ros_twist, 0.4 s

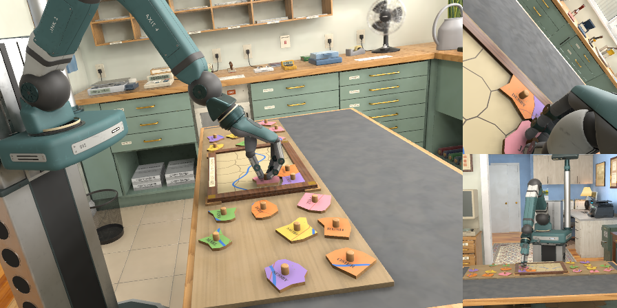R 594 45 43, 3 -14 -99, 97 26 0, 3, tips 15 38 125, 24 55 126, 6 57 125. Camera 814 -698 377, -35 87 -34, 94 33 -12

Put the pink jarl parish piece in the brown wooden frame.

twist: {linear: {x: 0.007, y: -0.001, z: -0.004}, angular: {x: 0.00, y: 0.00, z: 0.00}}
gripper: {position: 0.000}
thumb: {thumb_x: 0.000, thumb_y: 0.000, thumb_z: 0.000}
index: {index_x: 0.000, index_y: 0.000, index_z: 0.000}
middle: {middle_x: 0.000, middle_y: 0.000, middle_z: 0.000}
